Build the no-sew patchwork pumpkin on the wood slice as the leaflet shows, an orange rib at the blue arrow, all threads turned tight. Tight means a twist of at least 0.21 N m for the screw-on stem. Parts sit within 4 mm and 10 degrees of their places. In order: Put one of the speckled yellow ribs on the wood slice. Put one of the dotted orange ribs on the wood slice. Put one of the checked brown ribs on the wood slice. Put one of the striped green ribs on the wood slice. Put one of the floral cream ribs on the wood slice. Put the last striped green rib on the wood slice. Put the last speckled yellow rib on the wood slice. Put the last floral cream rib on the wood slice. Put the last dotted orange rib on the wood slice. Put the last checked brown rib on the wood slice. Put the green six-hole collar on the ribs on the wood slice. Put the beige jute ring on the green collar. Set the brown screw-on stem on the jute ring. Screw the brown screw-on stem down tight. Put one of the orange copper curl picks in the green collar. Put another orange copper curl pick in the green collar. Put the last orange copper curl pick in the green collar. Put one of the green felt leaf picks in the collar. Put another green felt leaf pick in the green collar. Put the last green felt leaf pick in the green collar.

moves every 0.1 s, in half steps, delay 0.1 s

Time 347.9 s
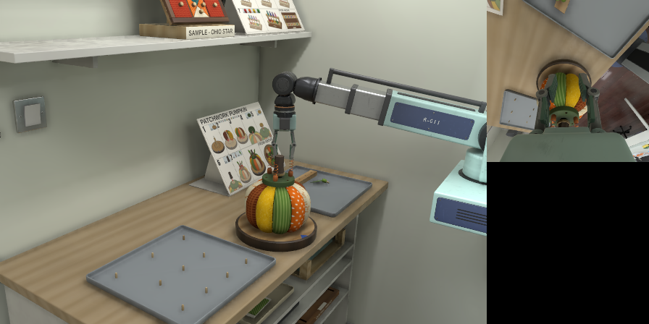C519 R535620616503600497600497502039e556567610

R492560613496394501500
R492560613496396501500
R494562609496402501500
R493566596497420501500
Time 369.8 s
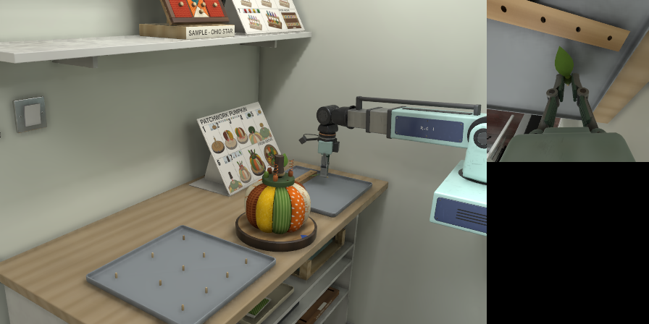C519 R581656677500600500539500592013e598597658

R478498468500610500500
R478498468499612502500
R478498468499612502500
R478498470499614502500
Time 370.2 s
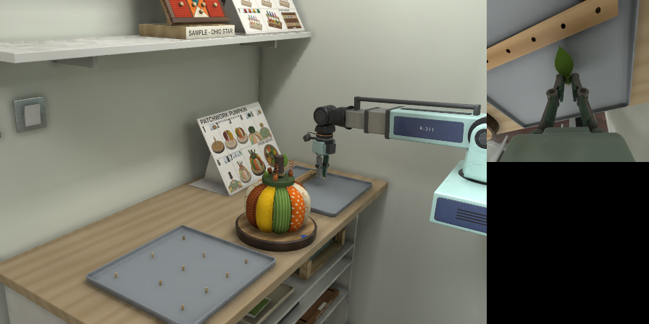C519 R577656672500600501584500554013e595597654

R478498470498614499500
R478498470498614499500
R478498470498614499500
R478498470500614500500
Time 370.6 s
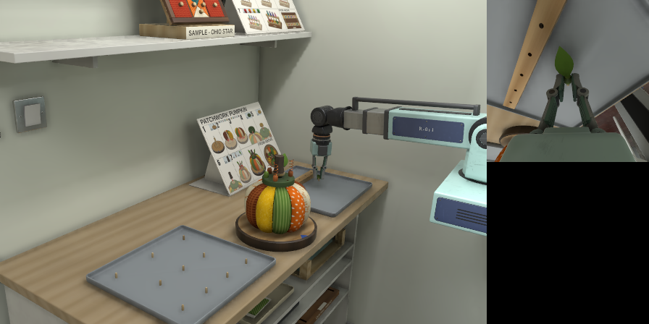C519 R574656667500600500600500495013e592597650

R478496470500614500500
R478496470500610500500
R476498468500604500500
R476502463500588500500
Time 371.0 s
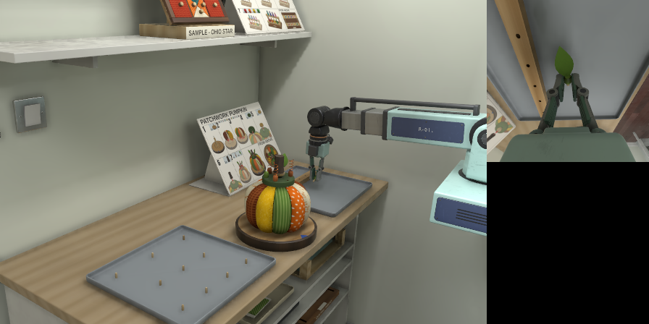C519 R570655662500600500579500438013e589596646

R473510460500568500500
R477522466500542500500
R484534478
R491530489
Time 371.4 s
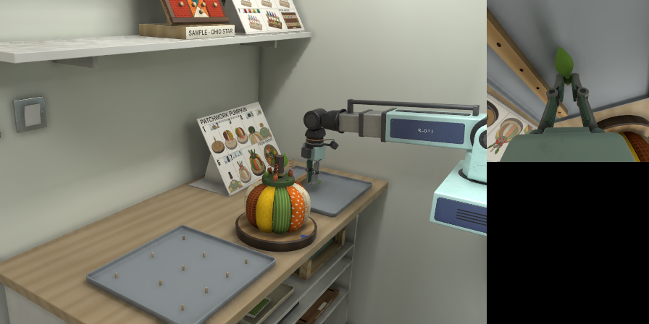C519 R566657656500600500552500414013e586597642

hold
hold
hold
hold
R502502501500502500500
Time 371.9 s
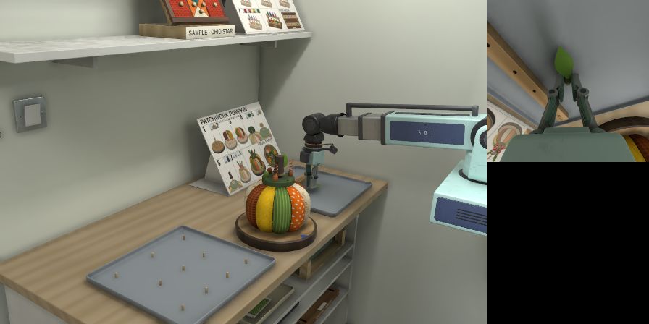C519 R565660656500600500550500413013e585600640

R502506501
R502508501
R500510500
R500512500
R500512500
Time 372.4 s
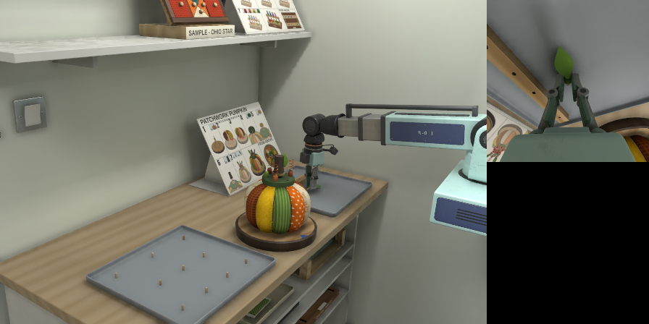C519 R566661656500600500549500413013e585601640

R500510500
R500508500
R500506500500500500510
R500502500500500500508
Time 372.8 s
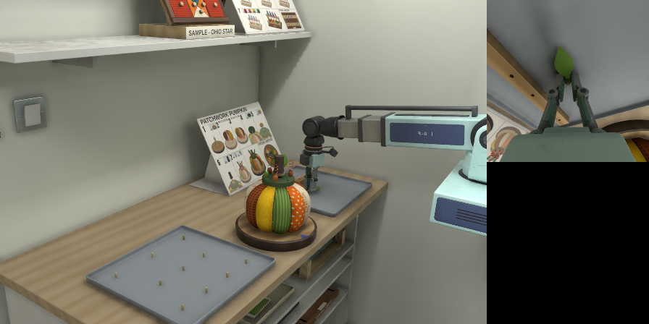C519 R566663656500600500549500413013e585603641

hold
R500500500
hold
hold
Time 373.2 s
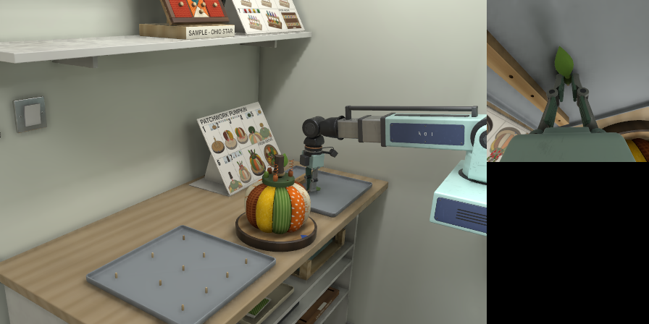C519 R565663656500600500549500413013e585603641

hold
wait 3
R500482500
R502466501499500504506
R505460504493500515500
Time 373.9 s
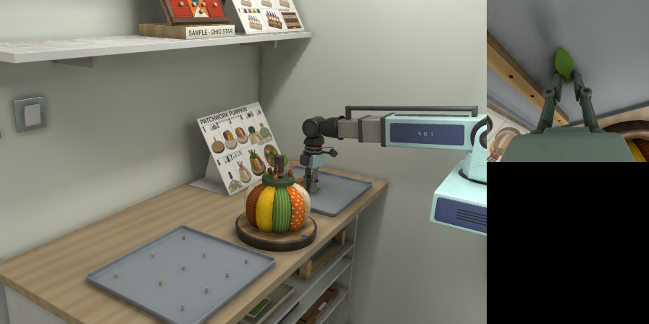C519 R565663656500600500549500413021e585602640

R509466505485500529500
R512476508473500548500
R516484509462498564500
R516488509457498572500
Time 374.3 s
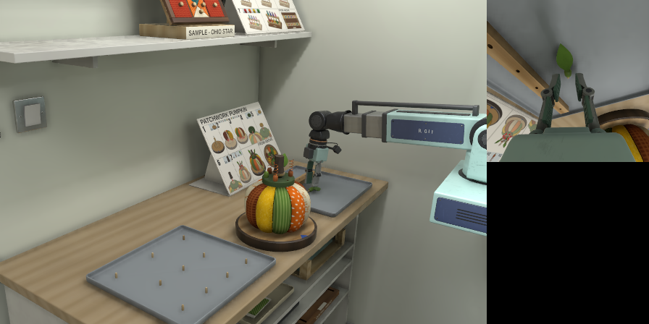C519 R567657656487599493549500413027e592598644

R517490512457498577500
R517490512461500572500
R517488514467502561500
R522490515476502543500
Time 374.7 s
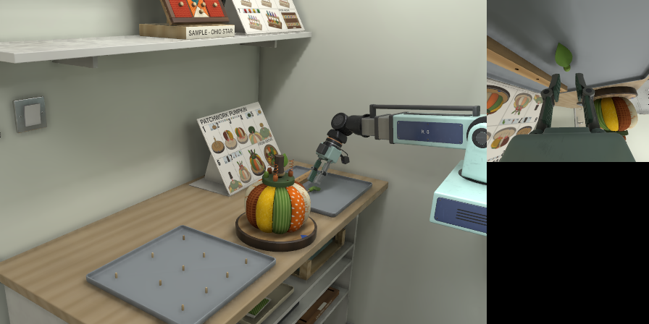C519 R569656658451582471551500414027e612605655

R526494516486500525500
R521496513
R512498508
hold
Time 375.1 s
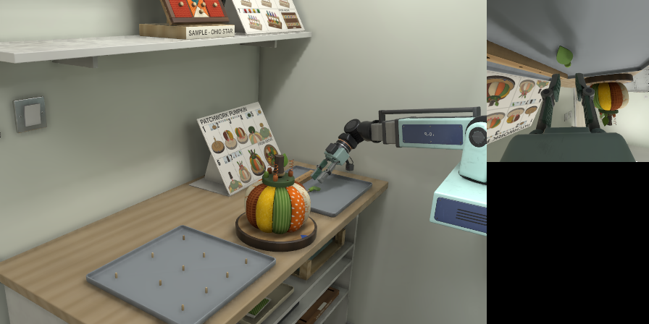C519 R573655660436568463550500413027e622610660

hold
hold
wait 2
R494510494500504500500
R485520489500506500500
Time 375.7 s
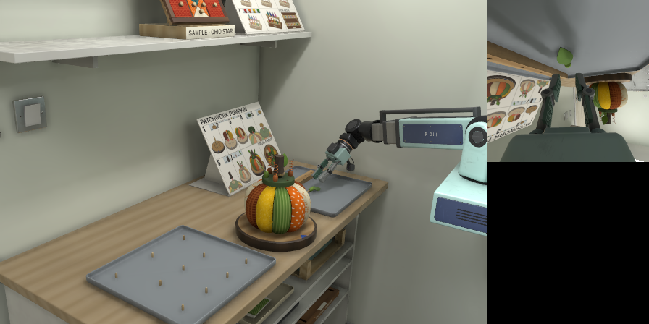C519 R574654660436568463550500414027e623610660

R474532482500506500500
R467536479
R466534481
R471530485500502500500
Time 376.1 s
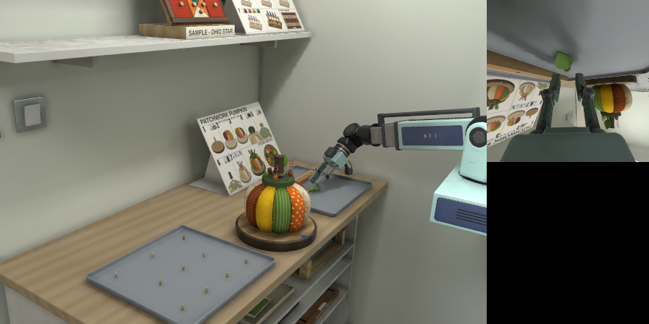C519 R570658658435568465548500412027e620614658

hold
R491510495
hold
R500502500500500500473
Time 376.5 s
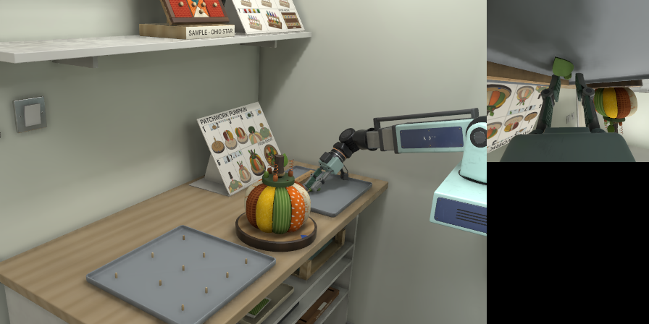C519 R567662656435568465547500412027e617617656

R500500500
hold
hold
hold
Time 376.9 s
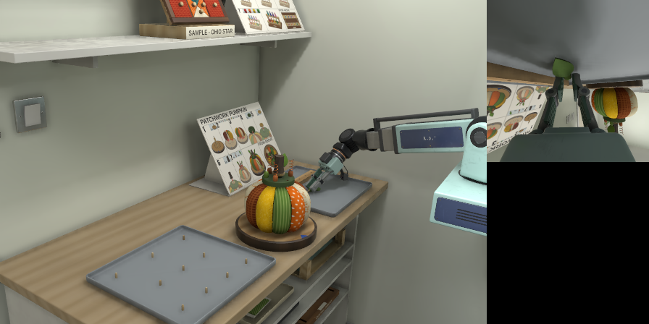C519 R567662656435568465547500412013e617617656

hold
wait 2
R500480500
R498460499502498501500
R493444496521488500500
